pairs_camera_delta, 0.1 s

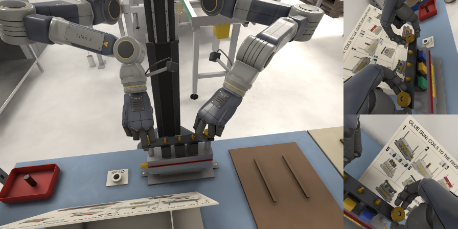R -65 67 591, 4 72 69, 15 68 -72, 29, tips 14 24 124, 24 68 125, 6 68 125, -10 41 59, -22 41 54. L 106 49 598, 5 72 69, 80 -44 40, 31, tips 15 -24 124, 24 -70 126, 7 -70 126, -10 -40 63, -21 -40 56. Base. Camera 1483, -4 -72 -69

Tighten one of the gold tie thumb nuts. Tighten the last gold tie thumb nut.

R: position x=+0 y=+0 z=+0 rotation rx=-0.7 ry=-13.8 rz=-13.8 grip=+1 thumb thumb_x=+0 thumb_y=+0 thumb_z=+0 index index_x=+0 index_y=+1 index_z=+0 middle middle_x=+0 middle_y=+1 middle_z=+0 ring ring_x=+0 ring_y=+0 ring_z=+3 little little_x=+1 little_y=-1 little_z=+4 | L: position x=+0 y=-1 z=+0 rotation rx=-0.8 ry=-13.8 rz=-13.1 thumb thumb_x=+0 thumb_y=+0 thumb_z=+0 index index_x=+0 index_y=+0 index_z=+0 middle middle_x=-1 middle_y=+0 middle_z=+0 ring ring_x=+0 ring_y=+0 ring_z=+2 little little_x=+0 little_y=-1 little_z=+1 | base forward=+0 left=+0 turn_left=+0.0
